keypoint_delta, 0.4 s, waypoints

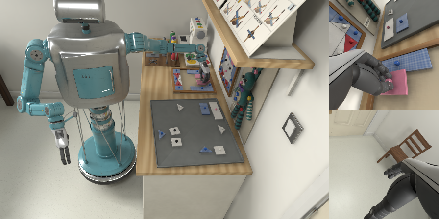R -420 940 694, 0 100 0, 30 0 -95, 96, tips 15 -12 123, 21 106 124, 4 106 125. L 334 935 1370, 0 100 0, -57 0 82, 6, tips 16 -36 125, 24 -57 126, 7 -57 126. Base. Camera 986, 4 67 74, 100 -6 0

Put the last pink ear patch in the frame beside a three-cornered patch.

R500500500 L501517498506499497498499507t499493498i499503499m500505498 B500500500
